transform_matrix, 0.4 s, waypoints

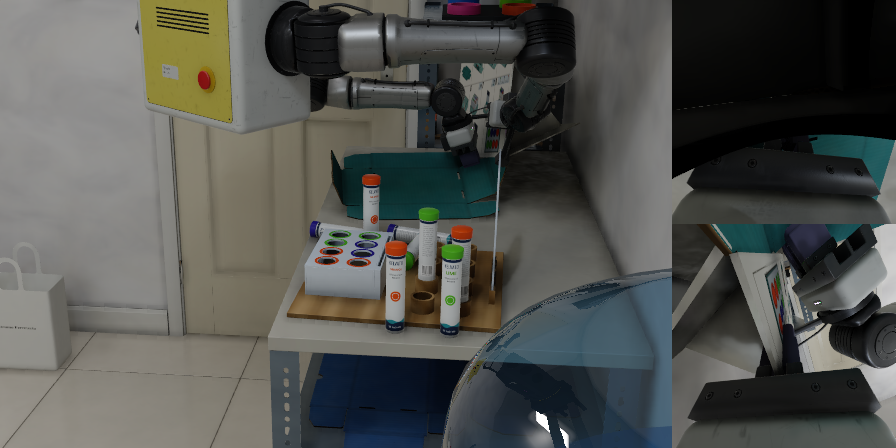R 606 -212 1041, 55 75 -36, -77 63 14, 3. L 603 -146 924, 26 -26 -93, -84 -53 -9, 4. Base. Camera -1097 -1389 1528, 67 66 -34, 70 -71 0
right matrix: -0.327 -0.768 0.551 0.606 -0.199 0.626 0.754 -0.212 -0.924 0.137 -0.357 1.041; gripper: 0.003
left matrix: 0.474 -0.840 0.264 0.603 -0.805 -0.535 -0.257 -0.146 0.357 -0.091 -0.930 0.924; gripper: 0.004
base: 0.000 0.000 0.000

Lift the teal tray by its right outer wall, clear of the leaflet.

right matrix: -0.339 -0.761 0.553 0.605 -0.213 0.635 0.743 -0.213 -0.916 0.134 -0.378 1.038; gripper: 0.000
left matrix: 0.483 -0.839 0.249 0.607 -0.795 -0.540 -0.277 -0.143 0.367 -0.065 -0.928 0.926; gripper: 0.005
